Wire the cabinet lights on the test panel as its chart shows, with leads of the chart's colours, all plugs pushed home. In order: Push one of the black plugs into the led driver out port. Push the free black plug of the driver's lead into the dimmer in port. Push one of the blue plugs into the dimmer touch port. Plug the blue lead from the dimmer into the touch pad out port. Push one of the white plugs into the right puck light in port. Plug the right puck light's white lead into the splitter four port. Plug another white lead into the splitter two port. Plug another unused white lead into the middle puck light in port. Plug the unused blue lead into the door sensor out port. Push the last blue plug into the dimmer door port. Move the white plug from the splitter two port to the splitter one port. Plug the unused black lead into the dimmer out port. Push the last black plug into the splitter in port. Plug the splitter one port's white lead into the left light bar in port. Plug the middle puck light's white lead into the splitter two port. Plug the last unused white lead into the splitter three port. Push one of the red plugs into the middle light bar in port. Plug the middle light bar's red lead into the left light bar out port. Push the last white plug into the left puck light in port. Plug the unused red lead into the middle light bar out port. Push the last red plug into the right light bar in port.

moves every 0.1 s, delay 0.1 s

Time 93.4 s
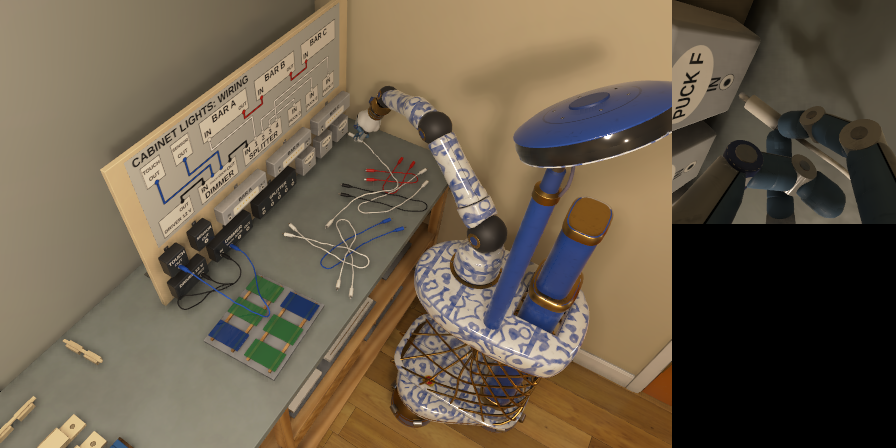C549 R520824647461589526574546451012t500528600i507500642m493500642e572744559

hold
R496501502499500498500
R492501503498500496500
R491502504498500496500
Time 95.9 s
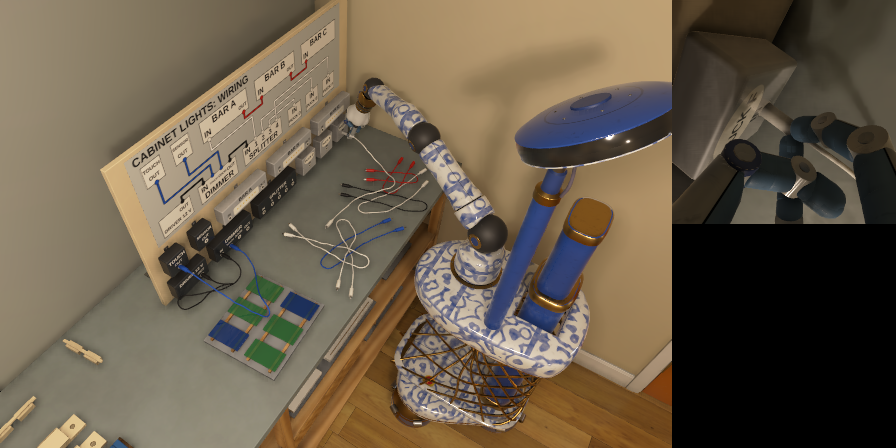C549 R512823652467592522577540449020t500528600i507510644m492511644e566759565

Rt500500503i502501499m498501500
Ri508504499m493504500
Rt500499500i508504499m492504499
Rt500500498i509502499m491503499
Ri507501500m497501500
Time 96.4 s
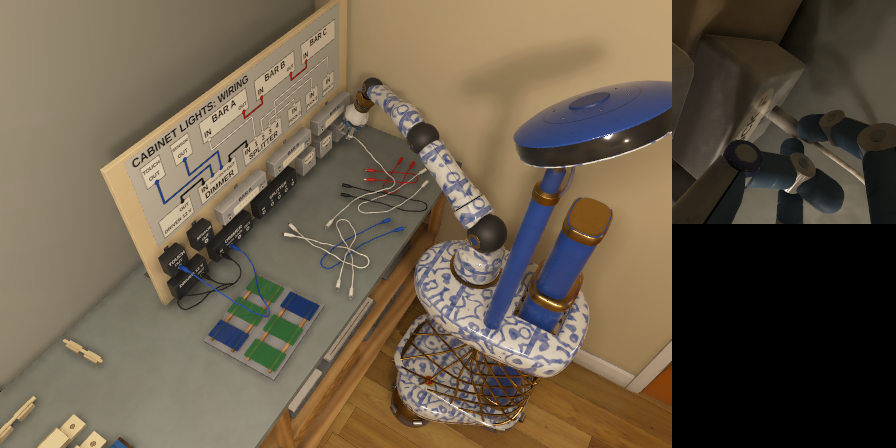C549 R510823653466592522577540450029t500528602i514514643m487514644e565760565

Ri502499501m502498501
Ri498496502m503495502
Rt500500501i495494502m503494502
Rt500500502i496495502m501495502
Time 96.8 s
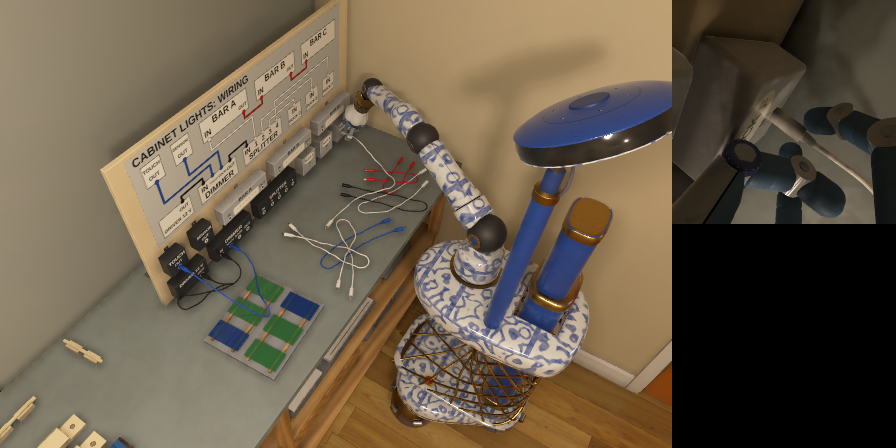C549 R510823653466591523576541450030t500528600i517513645m486512645e566759565

hold
Ri499498501m500498501
hold
R501498499m500499500
R508490493
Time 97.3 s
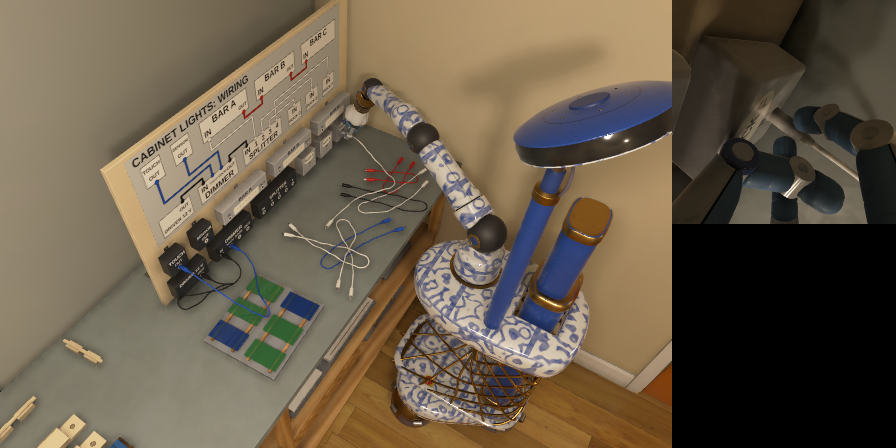C549 R510823653466591523576541450024t500528602i514508647m486508647e566759565

R515481485
R520472474500499500500
R520469465500498499500
R517471458499494498500
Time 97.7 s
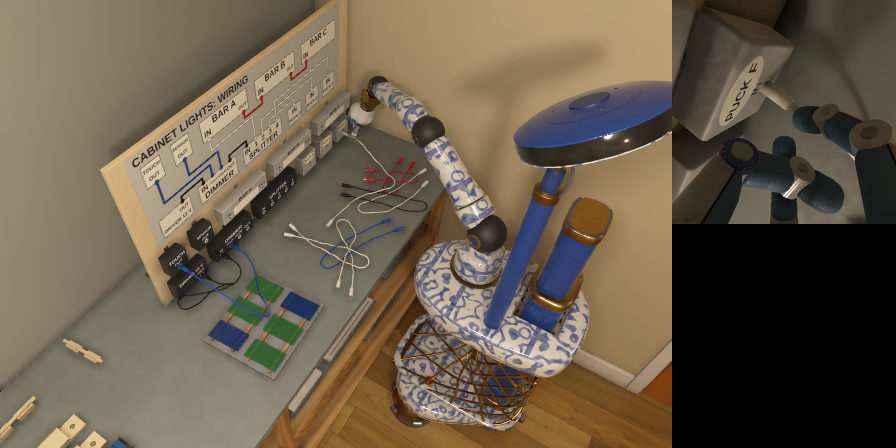C549 R516814645465591523576542451024t500528602i514508647m486508647e570741555

R511475454498488497500
R505481454497482496500
R500485453496477496500
R496488452496473496500
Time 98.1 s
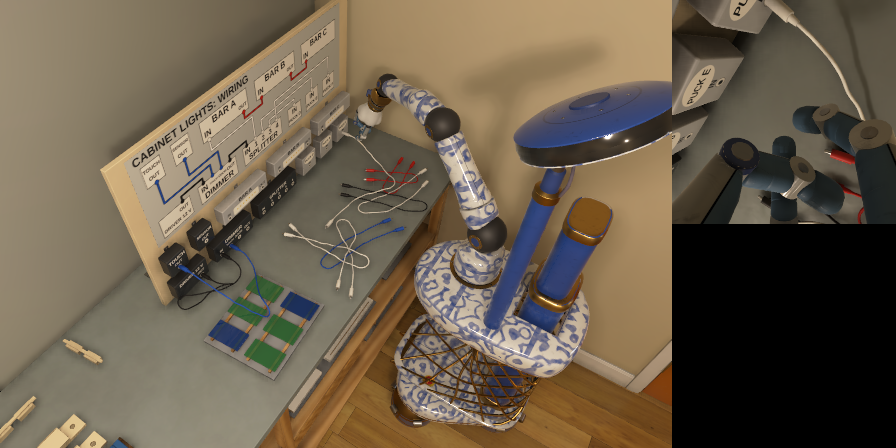C549 R520805626465593515586538466024t500528602i514508647m486508647e575728544

R494491451495469498500
R491495451495467499500
R490498453495466501500
R488500454495466503500
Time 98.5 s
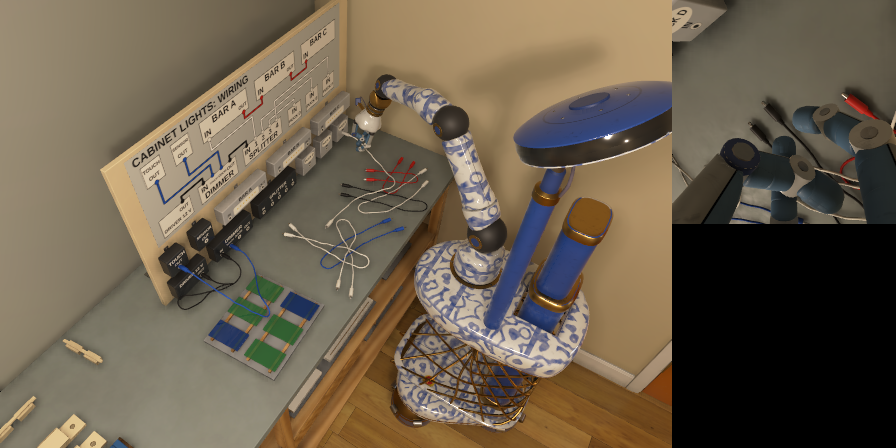C549 R517802605465594494594535505024t500528602i514508647m486508647e578724539

R486502454495466505500
R485506454495467507500
R484508455495468509500
R484511457495470510500
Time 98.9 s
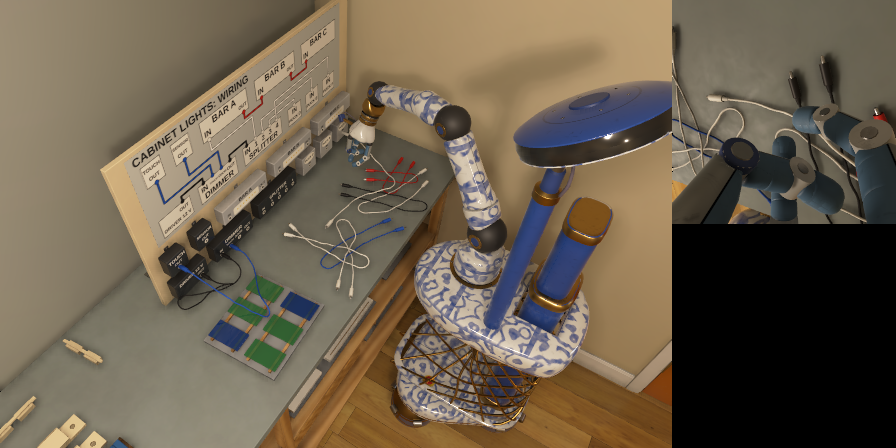C549 R511804585466590472578543545024t500528602i514508647m486508647e578724539

R484514459495474510500
R484518462496479509500e496506507
R485519465497484507500
R487523469498490505500
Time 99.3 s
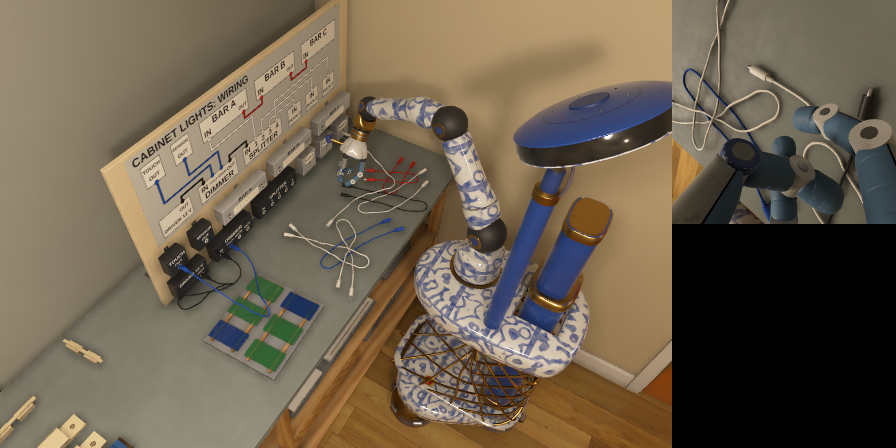C549 R505809569467584457555554564024t500528602i514508647m486508647e577725541

R488527474
R491528482499499501500
R496525490
R499515497
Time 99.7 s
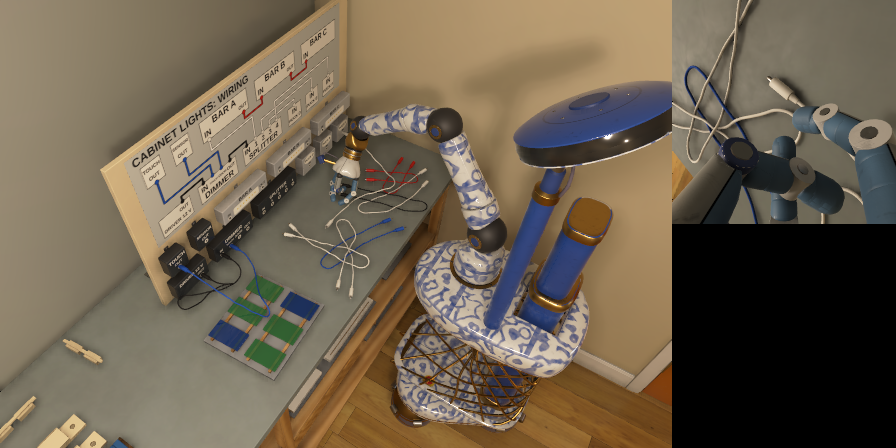C549 R500821558468582452546557568024t500528602i514508647m486508647e573729542

R500504499
hold
hold
R495506494500498500500
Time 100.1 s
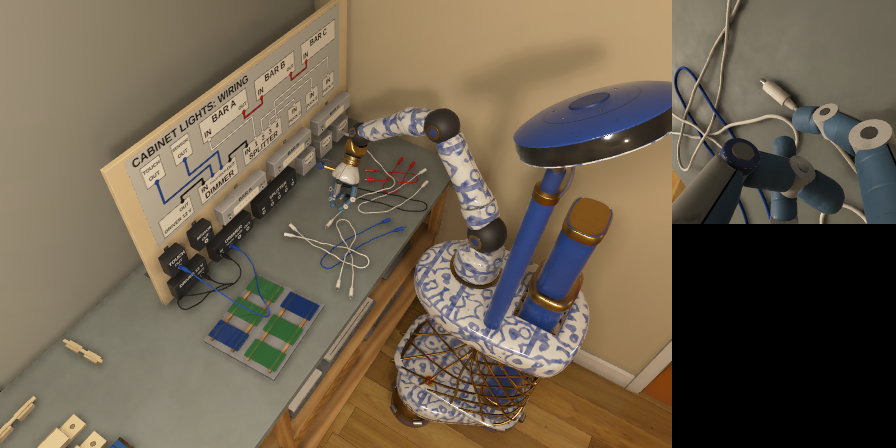C549 R500824557468582453546557568024t500528602i514508647m486508647e572729543

R492512489500497500500
R491515488
R494514491
R496512494
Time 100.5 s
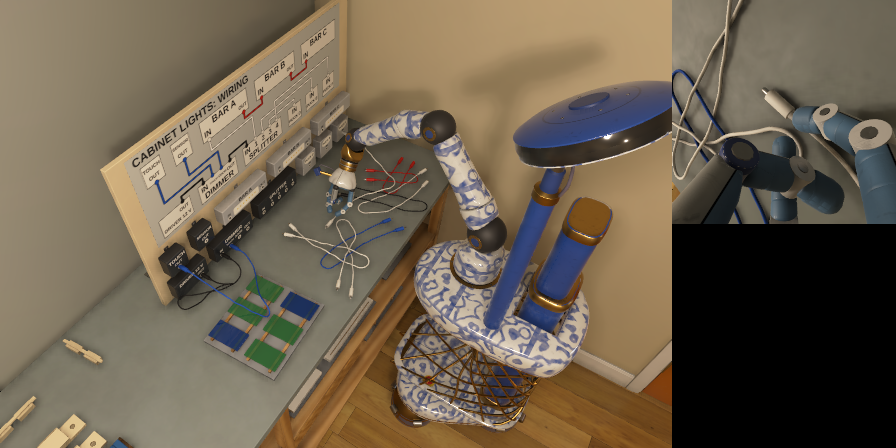C549 R497828553469582452544557569024t500528602i514508647m486508647e569731543

R498511496
R499509498
R499508499
hold
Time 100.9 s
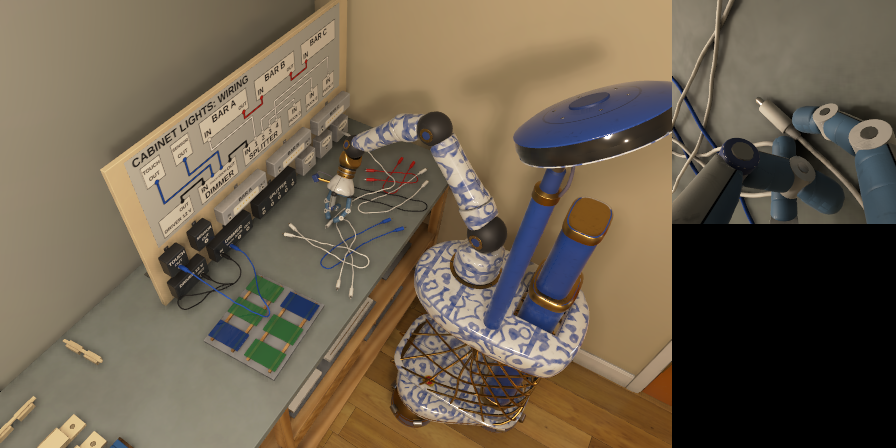C549 R496833552469582452544557569024t500528602i514508647m486508647e568733544

hold
Ri500502501m500502501
Ri501503501m500504501
Ri491497499m509497498
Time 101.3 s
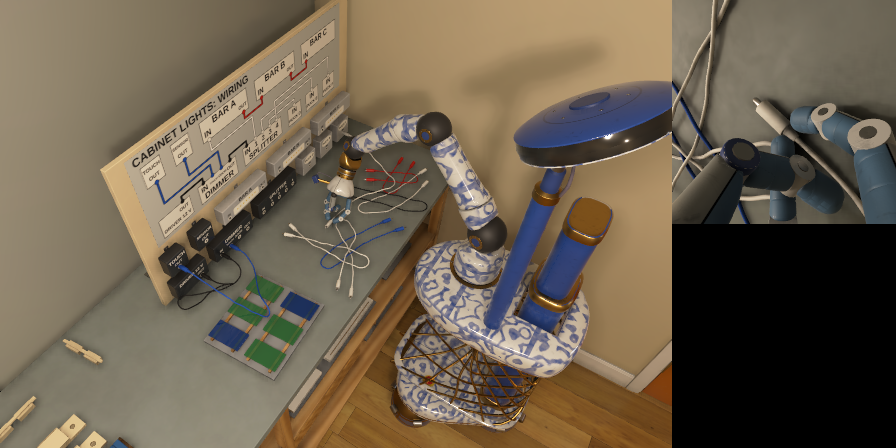C549 R496833552469582452544557569023t500528602i513507646m487507646e568733544

Ri483492490m517492490
Ri485492490m515492490
Ri488495491m512495491
Ri490500494m511500494
